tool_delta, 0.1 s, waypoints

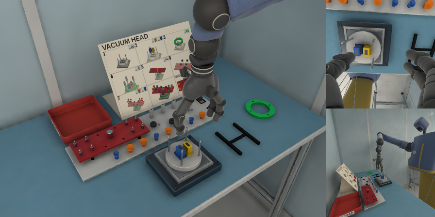R 106 591 674, 1 100 1, 84 -2 55, 105, tips 0 -66 178, 15 62 178, -15 62 178. Base. Camera 755, 0 63 78, 100 0 0

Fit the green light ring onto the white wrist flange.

R508558506498499499523t500490499i500513500m500512500 B500501500
